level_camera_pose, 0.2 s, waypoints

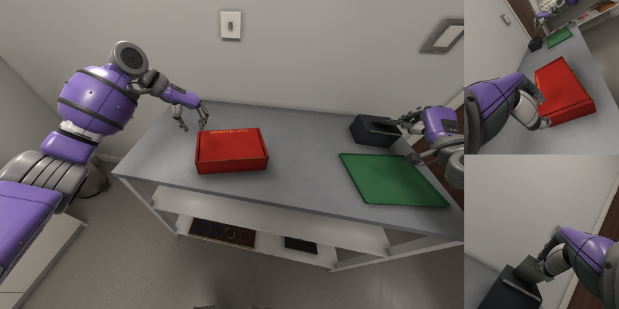R 550 297 410, 20 59 79, 14 -81 57, 0, tips 15 41 124, 20 52 126, 4 52 125, -12 48 120. L -127 314 405, 3 100 -1, -97 3 -26, 34, tips 15 -22 125, 21 -71 126, 4 -71 125, -12 -72 122. Base. Head 0 48. Camera 443, 0 74 67, 100 0 0
R637574353520559579514419557000t500500500i500500500m500500500r500500500 L468579351503600499403503474034t500500500i500500500m500500500r500500500 B500500500 E500500

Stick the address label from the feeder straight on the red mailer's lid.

R634566350519559579514419557000t501509497i500493497m500498499
